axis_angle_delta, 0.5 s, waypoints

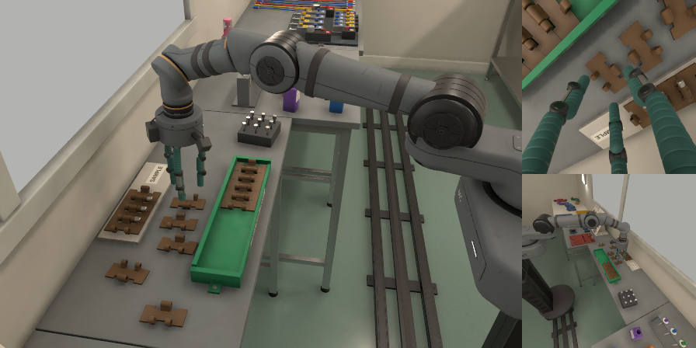R 719 -174 62, 3 -1 -100, -9 100 -1, 59. Base. Camera 387 637 721, 14 -79 -59, -98 -18 0

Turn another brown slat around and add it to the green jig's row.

position: -0.1 -0.2 -4.2; rotation: 0.12 -0.66 -0.74 0.6
base: 0.0 0.0 0.0
